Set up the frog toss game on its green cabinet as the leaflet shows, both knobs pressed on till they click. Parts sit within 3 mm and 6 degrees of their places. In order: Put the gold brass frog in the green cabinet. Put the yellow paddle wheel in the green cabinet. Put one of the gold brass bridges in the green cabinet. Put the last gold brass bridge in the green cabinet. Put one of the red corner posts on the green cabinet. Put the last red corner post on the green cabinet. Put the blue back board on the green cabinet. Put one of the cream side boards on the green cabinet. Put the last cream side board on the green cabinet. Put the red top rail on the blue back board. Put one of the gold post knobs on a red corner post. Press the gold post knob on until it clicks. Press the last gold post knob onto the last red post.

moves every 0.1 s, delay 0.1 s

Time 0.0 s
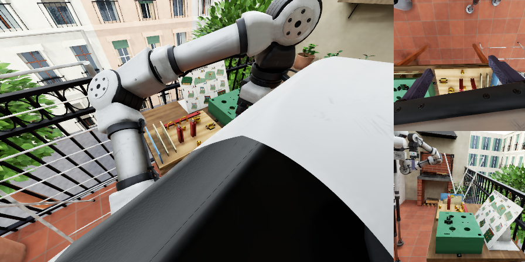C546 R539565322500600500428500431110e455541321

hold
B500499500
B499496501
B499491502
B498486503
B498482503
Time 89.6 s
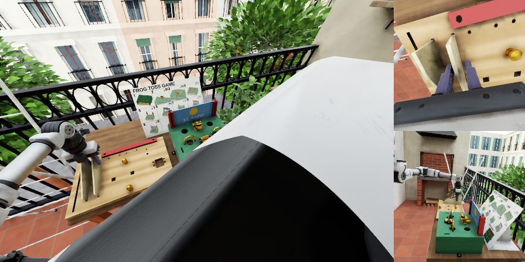C546 R381641331500600499592501538009e400575243

hold
hold
hold
R500489500
R500478500
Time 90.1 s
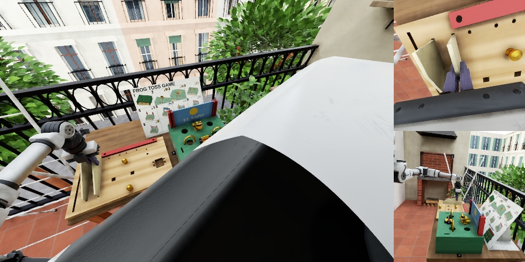C546 R381640331500600499592501538005e400574243

R500464501
R499456500
R499448501
R501444501
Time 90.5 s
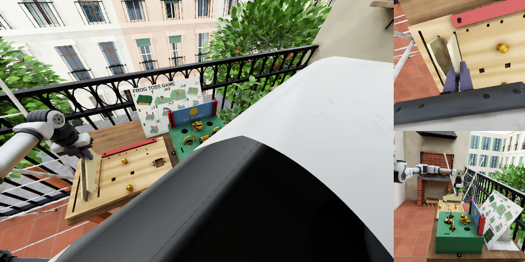C546 R380623332500600499592501538005e400565243

R508443504
R515445507500500499500
R526452512501500498500
R535460515501500497500e504485512
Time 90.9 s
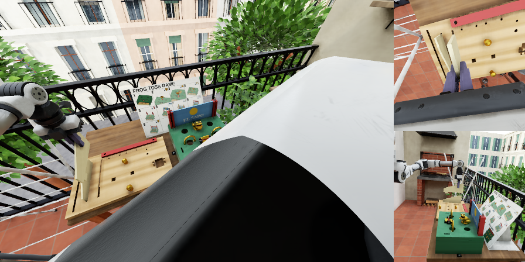C546 R386601334501600500592499538005e402555246

R545472519501500496500
R550480522501500495500
R553487523502500495500
R553489523502500496500
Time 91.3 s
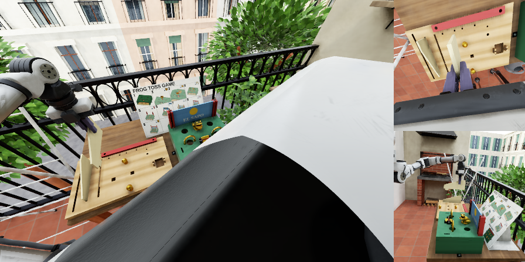C546 R406592343506600502592494538005e403551252

R554490523502500496500
R554490524502500495500
R554491523502500495500
R554491523502500495500
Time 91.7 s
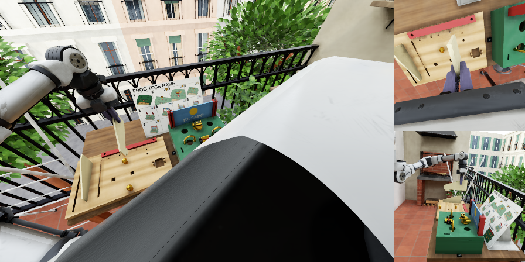C546 R427588352512599505592487538005e405549262

R554490523502500496500
R553490523502500496500
R553490523502500495500
R553490523502500495500
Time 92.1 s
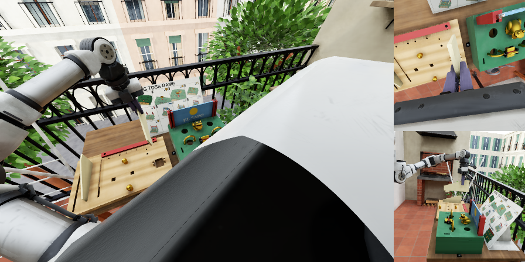C546 R449584361518598507591481538005e409546273

R554490524502500495500
R554490523502500496500
R554490523502500496500
R554490523502500496500
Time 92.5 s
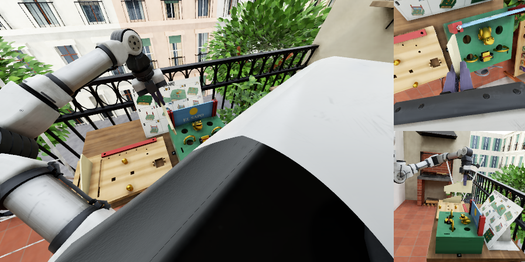C546 R471580371523597510589475537005e416544286

R554491524502500495500
R553491523502500495500
R553490523502500495500
R554490523502500496500
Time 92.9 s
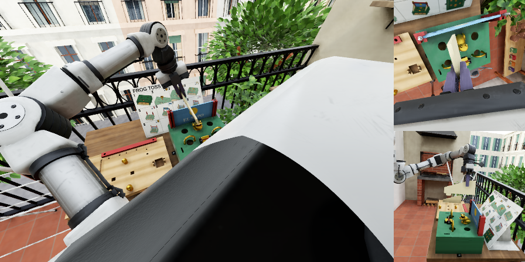C546 R492576380529595512588468536005e426542299

R554491523502500496500e531500532
R554491523502500496500e532509534
R553494523502500495500e533515535
R552500523502500496500e533512529
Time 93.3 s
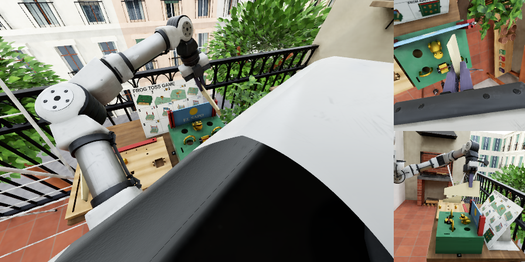C546 R514573390535593514586463535005e439545313

R544514519502500496500
R533526514502500497500
R518532508
R508528504
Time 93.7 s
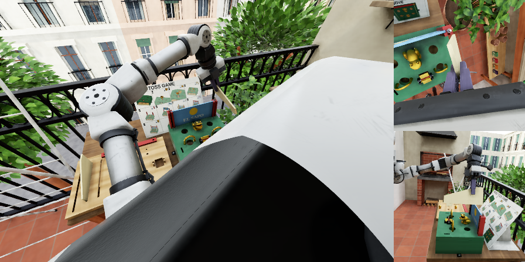C546 R528581396538591516584459534005e447550320

R502517501
hold
R499500499
hold
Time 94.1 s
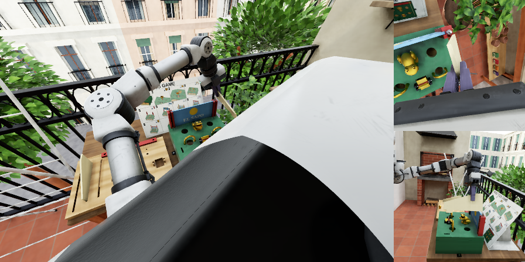C546 R529585396538591516584458534005e446552321

hold
R500503500
R500507500
R500510499
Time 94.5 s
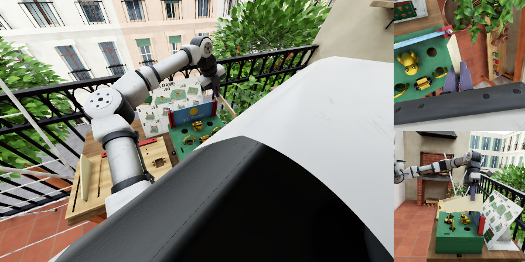C546 R529587396538591516584458534005e446552321

R500510499
R500509499
R499509500500499499500
R499509500
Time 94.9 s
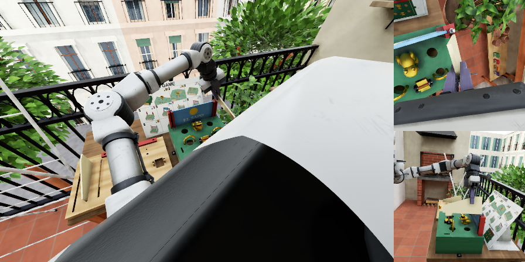C546 R529591396539591516584458535005e445554321

R499508500
R499505499
R498503499
R498502499499500501500
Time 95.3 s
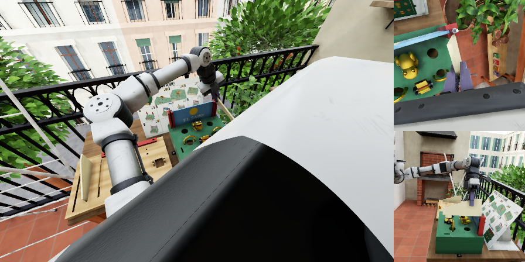C546 R528593395539591516584458535005e444555320

R499501500499500503500
R502501501497500507500
R504501502495500512500
R506502502493500515500
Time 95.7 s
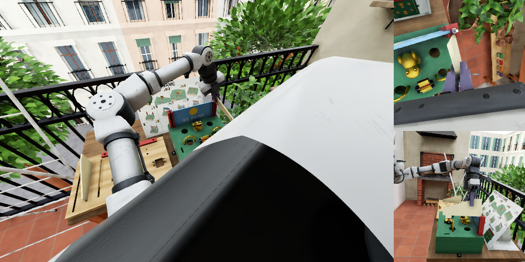C546 R529593396531594513587466536005e449552323

R507502503493500516500
R507503503493500516500
R507504503493500515500
R505502501496500510500
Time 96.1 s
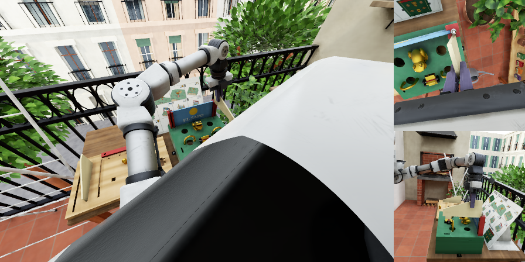C546 R531594397510599504592489538005e465548328

R502500500
hold
hold
hold
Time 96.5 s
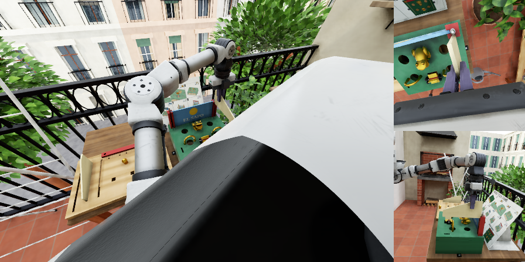C546 R532594397506600503592493538005e468547328

R501502501499500501500
R502503501499500502500
R502504501499500503500
R502504501499500503500
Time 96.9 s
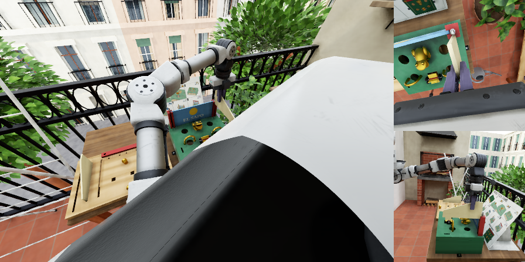C546 R532595397504600502592496538005e470548329

R502504501499500503500
R501504501499500503500
R501507501499500502500
R501512500
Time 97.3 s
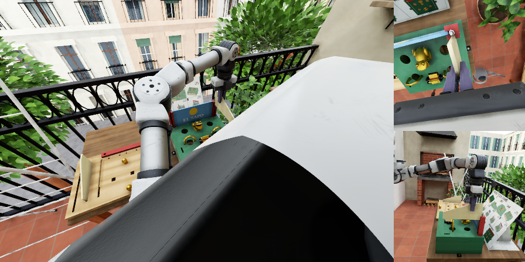C546 R533597398500600500592500539005e473548330

R501520500
R500525500500499500500
R500528501
R500528501
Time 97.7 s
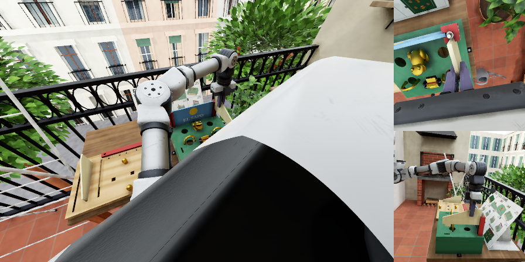C546 R533606398500600500592500539005e472552331

R500525500
R500520500
R500514500
R500509500
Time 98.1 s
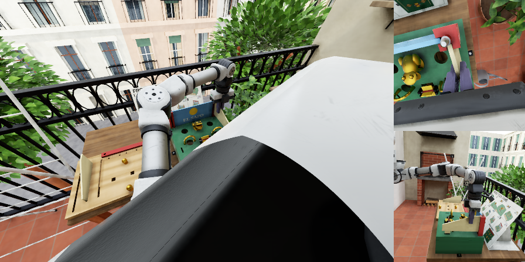C546 R533615398500600500592500539005e471557332

R499504500500501500500
R499503500500502500500
R499502500500503501500
R499502499501503501500
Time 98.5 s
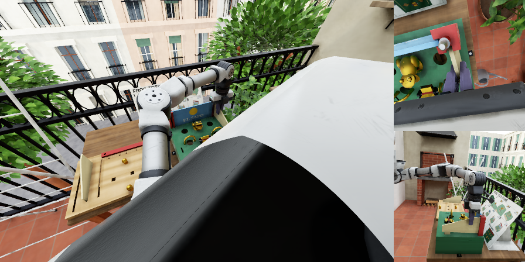C546 R533615398501600499593500538005e471557332

R499502500501501501500
R499502500
R500503500500499501500
R501505499500499501500
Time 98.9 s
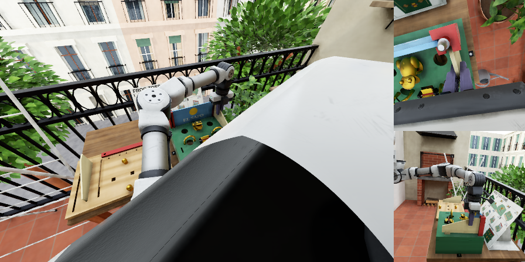C546 R533617398500600500593500538005e471557332

R501507499
R501508499
hold
hold
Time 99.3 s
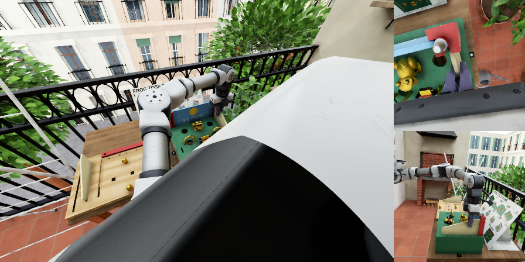C546 R533618398499600500592500538005e471558332

R500503500500499500529
hold
hold
hold
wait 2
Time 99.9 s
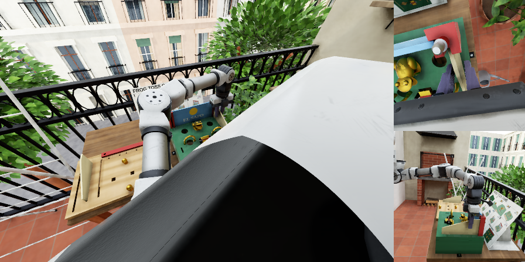C546 R533619398499600500592501539034e471558332

hold
hold
R500489500
R500476500
R497463499
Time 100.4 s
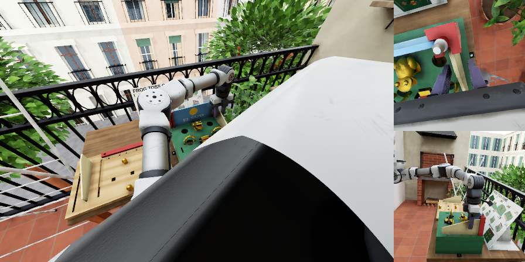C546 R533617398500600500592500539034e471556331

R491460496
R477469490
R464482484
R453495480
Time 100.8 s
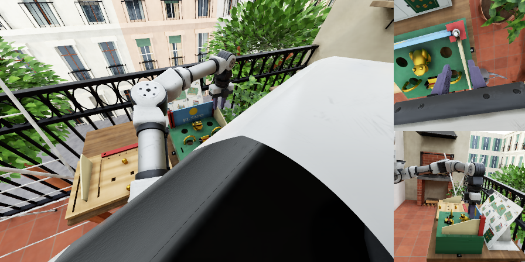C546 R527603395499600500592500539034e463549328

R449500478499501499500
R446503477
R446503477
R446504477
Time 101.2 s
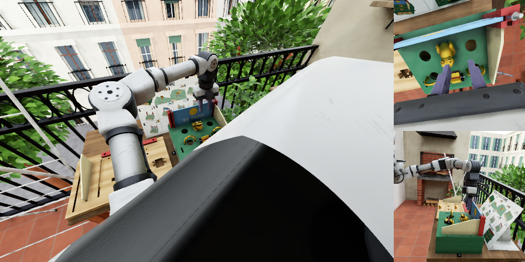C546 R507603386500600500592500538034e443547317

R446504477
R446503477
R446503477
R446504477
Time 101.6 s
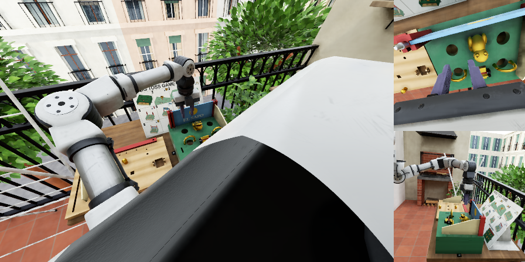C546 R485605377500600500592500538034e427547303

R446504477e468505463
R446504477
R446504477
R446504477
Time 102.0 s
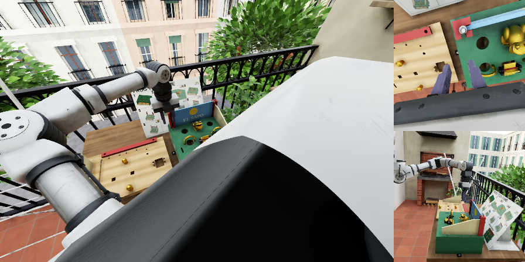C546 R463607367500600499592500538034e415549288

R446504476
R446504477
R446503477500500501500
R446503477
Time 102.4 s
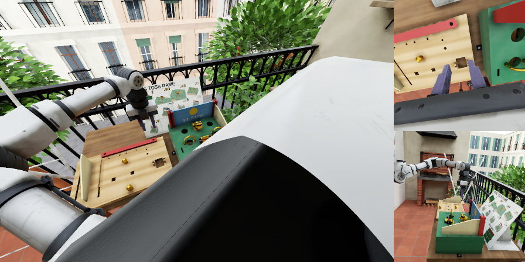C546 R441608358500600499592500538034e407550272

R446504477
R446505477
R446504477
R446504476
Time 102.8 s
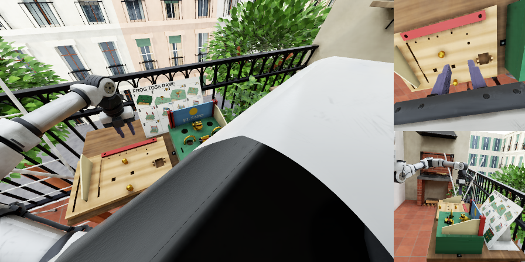C546 R419610348500600499592501538034e404553258

R446504476
R446504477
R446504477
R447505477
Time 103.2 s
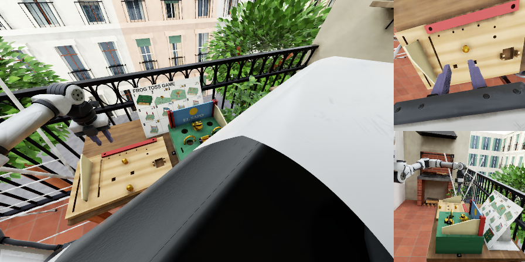C546 R398611339500600499592501538034e402555248

R447505477
R450505479
R455507481
R469513487
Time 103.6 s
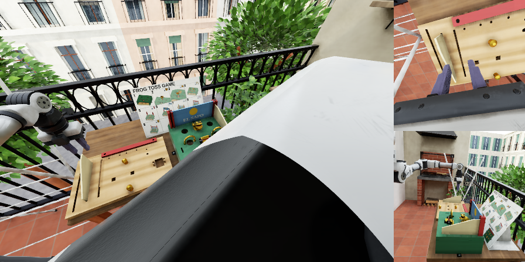C546 R377613330500600499592501538034e402558243

R483517492
R494513497500501500500
hold
hold
